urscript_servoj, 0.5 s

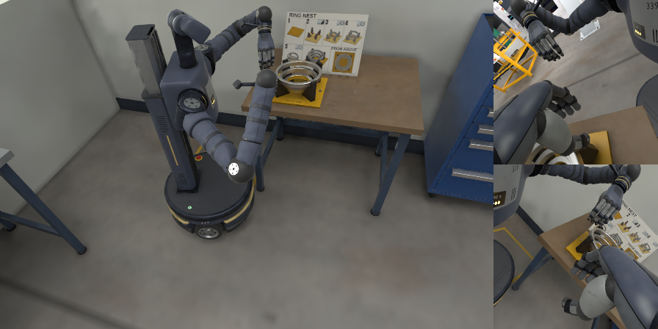R joints 69 52 -29 122 119 -91 -15, 358 -151 905, 0 14 -99, 0 99 14, 39, tips 15 20 124, 21 74 126, 4 74 126, -13 74 121, -28 76 109. L joints 90 63 -56 121 128 -77 -24, 358 150 906, 0 -14 -99, 0 99 -14, 39, tips 15 -19 125, 21 -74 125, 4 -74 125, -12 -74 121, -28 -76 109. Torso joints 421. Base. Camera 370 -1183 1624, -7 69 -72, 100 2 -8
servoj([1.2123, 0.9081, -0.5064, 2.1226, 2.0791, -1.5874, -0.2655]) # right
rq_move(151) # right
set_thumb([0.015, 0.020, 0.124]) # right
set_index([0.021, 0.074, 0.126]) # right
set_middle([0.004, 0.074, 0.126]) # right
set_ring([-0.013, 0.074, 0.121]) # right
set_little([-0.028, 0.076, 0.109]) # right
servoj([1.5704, 1.1043, -0.9854, 2.1183, 2.2421, -1.3504, -0.4243]) # left
rq_move(150) # left
set_thumb([0.015, -0.019, 0.125]) # left
set_index([0.021, -0.074, 0.125]) # left
set_middle([0.004, -0.074, 0.125]) # left
set_ring([-0.012, -0.074, 0.121]) # left
set_little([-0.028, -0.076, 0.109]) # left
set_torso([0.421])
set_base([0.000, 0.000, 0.0000])

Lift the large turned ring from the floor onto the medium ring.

halt
